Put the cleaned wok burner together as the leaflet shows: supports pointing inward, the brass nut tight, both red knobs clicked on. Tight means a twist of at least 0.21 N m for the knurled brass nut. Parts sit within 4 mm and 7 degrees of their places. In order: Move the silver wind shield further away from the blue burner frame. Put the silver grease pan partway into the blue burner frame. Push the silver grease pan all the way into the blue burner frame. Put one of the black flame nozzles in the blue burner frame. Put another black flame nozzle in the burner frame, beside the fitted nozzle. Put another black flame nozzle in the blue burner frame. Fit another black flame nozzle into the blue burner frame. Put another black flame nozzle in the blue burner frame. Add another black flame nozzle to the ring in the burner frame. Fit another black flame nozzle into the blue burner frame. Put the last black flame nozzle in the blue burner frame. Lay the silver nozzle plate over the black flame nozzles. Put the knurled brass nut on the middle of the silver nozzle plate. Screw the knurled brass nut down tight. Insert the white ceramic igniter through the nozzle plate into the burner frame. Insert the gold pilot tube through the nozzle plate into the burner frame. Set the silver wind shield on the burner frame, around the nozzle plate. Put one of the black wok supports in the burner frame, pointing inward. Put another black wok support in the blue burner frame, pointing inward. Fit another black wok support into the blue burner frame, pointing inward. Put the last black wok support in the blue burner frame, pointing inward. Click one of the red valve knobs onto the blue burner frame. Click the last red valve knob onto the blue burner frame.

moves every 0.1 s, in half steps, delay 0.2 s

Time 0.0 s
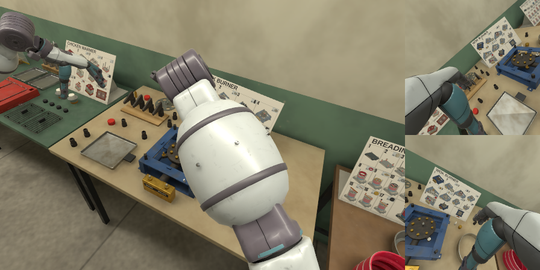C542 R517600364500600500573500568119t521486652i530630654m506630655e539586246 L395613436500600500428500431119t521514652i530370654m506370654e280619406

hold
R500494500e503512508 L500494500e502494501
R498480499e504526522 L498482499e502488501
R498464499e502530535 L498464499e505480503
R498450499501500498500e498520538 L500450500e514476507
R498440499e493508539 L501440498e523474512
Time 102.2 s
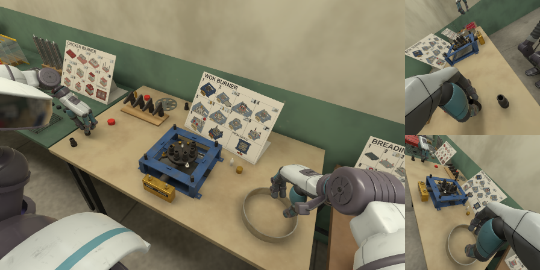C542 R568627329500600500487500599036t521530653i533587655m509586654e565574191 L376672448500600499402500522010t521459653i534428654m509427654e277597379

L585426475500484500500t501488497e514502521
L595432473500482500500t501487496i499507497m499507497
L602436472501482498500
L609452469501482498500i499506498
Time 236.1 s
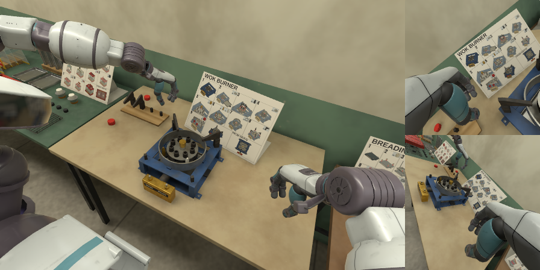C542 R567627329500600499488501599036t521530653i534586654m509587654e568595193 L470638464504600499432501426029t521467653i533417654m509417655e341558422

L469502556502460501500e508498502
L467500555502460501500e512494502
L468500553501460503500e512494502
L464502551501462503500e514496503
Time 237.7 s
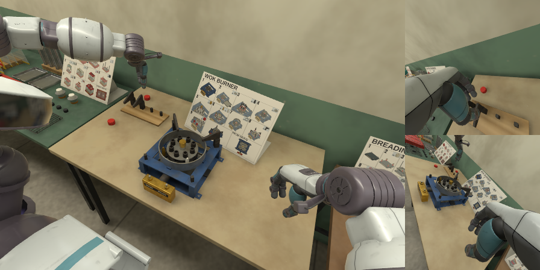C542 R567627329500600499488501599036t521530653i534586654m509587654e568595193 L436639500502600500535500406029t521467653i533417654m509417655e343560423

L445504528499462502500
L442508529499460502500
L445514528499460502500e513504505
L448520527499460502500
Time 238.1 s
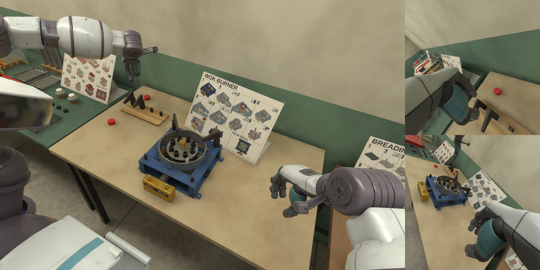C542 R567627329500600499488501599036t521530653i534586654m509587654e568595193 L424640505502600500559499419029t521467653i533417654m509417655e344561423

L460534520499462502500
L473548513501462503500
L488552505501466503500
L496548503500470500500
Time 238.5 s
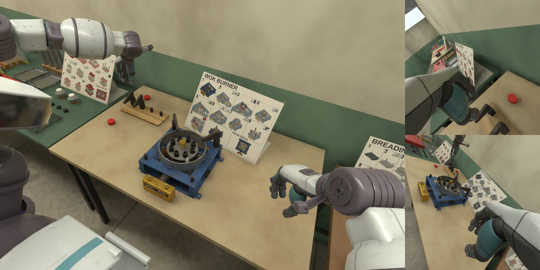C542 R567627329500600499488501599036t521530653i534586654m509587654e568595193 L414645510502600499579498438029t521467653i533417654m509417655e346563425

L500544500500480500500e528520510
L501540498500490500500e520516508
L500526500e510506503
Le502502501
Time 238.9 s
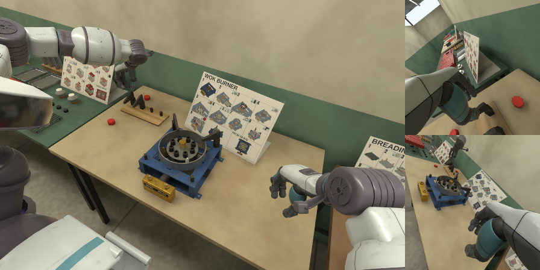C542 R567627329500600499488501599036t521530653i534586654m509587654e568595194 L413655511501600499589499454029t521467653i533417654m509417655e352569427

L500504500500500500500
hold
hold
L505510503t500497500i500502500m500503500
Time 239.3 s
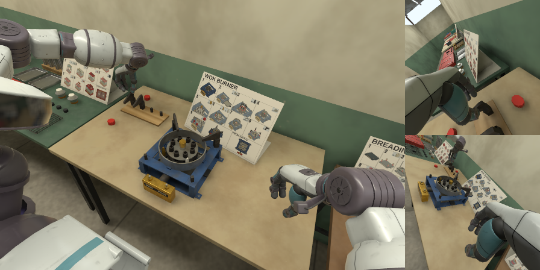C542 R567627329500600499488501599036t521530653i534586654m509587654e568595193 L413657511501600499589499455029t521467653i533417654m509417655e353570428

L508520506t500495500i500504500m500505500
L508532506m500505500
L504534505t500496500i500504500m500505500
L502532501t500496500i500504500m500505500
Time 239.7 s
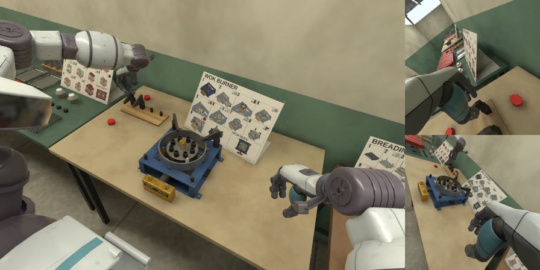C542 R567627329500600499488501599036t521530653i534586654m509587654e568595193 L414659511501600499589499455023t521463653i533420654m509421655e355571428

L498524499t500496500i500504500m500505500
L498514499t500496500i500504500m500505500
Lt500496500i500504500m500506500
Lt500496500i500504500m500501500
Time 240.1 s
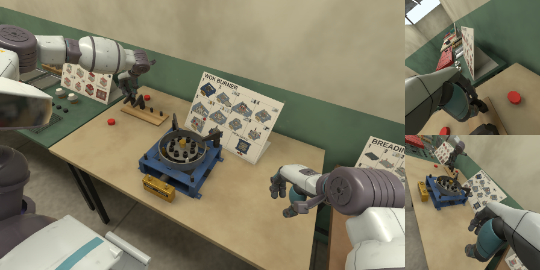C542 R567627329500600499488501599036t521530653i534586654m509587654e568595193 L415665512501600499589499455013t522459653i533425654m509426655e356575429

Lt500501500i500505500
Li500505500
Lt500495498i500501499m500505498
Lt501487497i499504498m499508497
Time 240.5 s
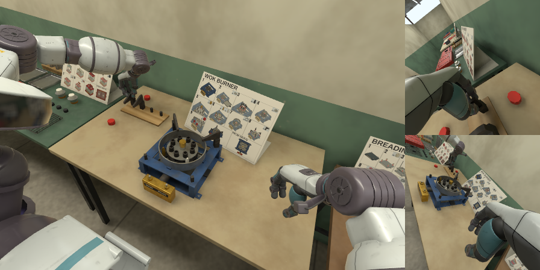C542 R567627329500600499488501599036t521530653i534586654m509587654e568595193 L415665512501600500589499455009t522457653i534429655m509428655e356575429

Lt502481494i498507497m499510496
Lt502481494i498508497
Li499509497m499510496
Lt501483494
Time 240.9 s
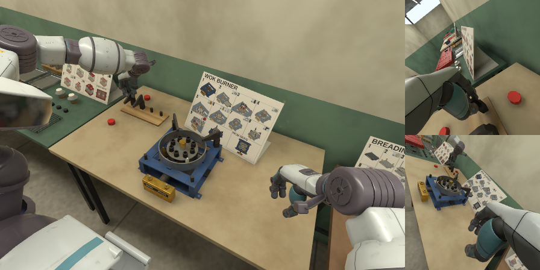C542 R567627329500600499488501599036t521530653i534586654m509587654e568595193 L415666512501600499589499455005t522455653i533429654m509430655e356575429

hold
hold
L500480500
L500458500e499476497
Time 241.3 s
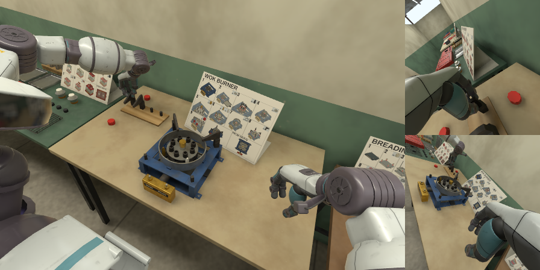C542 R567627329500600499488501599036t521530653i534586654m509587654e568595193 L415666512501600499589499455005t522455653i534429654m509430655e356575429

L500430500502502501500e494464495
L501410498499506502500e488454489
L500394500500518500500e472450485
L500392496500530500500e460448481
